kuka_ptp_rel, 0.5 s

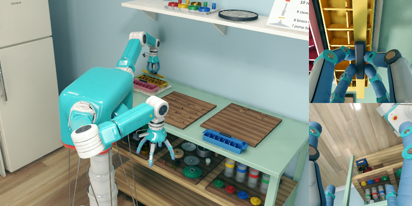R joints 86 82 -60 117 109 -98 -34, 390 -314 206, 0 0 -100, 0 100 0, 126, tips 0 -73 123, 72 0 123, 0 72 123, -72 0 123. L joints 12 121 -91 57 -9 64 29, 57 838 96, 0 0 -100, -38 92 1, 17, tips 0 14 121, 17 0 123, 0 -16 123, -16 0 123. Torso joints 397. Base. Camera 682 -1434 1006, -23 87 -44, 96 27 2

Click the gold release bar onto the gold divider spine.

L: PTP_REL {A1 -0.03, A2 3.04, A3 -0.33, A4 9.80, A5 0.62, A6 -6.24, A7 0.36}
L: GRIP(1.9)
